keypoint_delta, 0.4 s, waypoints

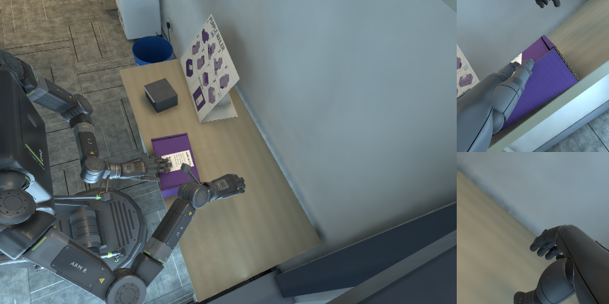R 133 955 404, 24 96 15, 82 -28 49, 67, tips 15 6 124, 21 88 125, 4 87 125, -13 88 122, -28 90 109. L -169 1067 474, 40 91 12, -86 42 -28, 31, tips 56 -104 74, 27 -145 95, 4 -156 99, -18 -146 96, -40 -123 85. Base. Camera 1862, 12 86 50, 99 -14 0

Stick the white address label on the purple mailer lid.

R500501500504498502497501498t500500500i500499500m500500500r500500500l500501500 L504492502500499501493504498t500500501i500502502m500503503r500501501l500501500 B500500500
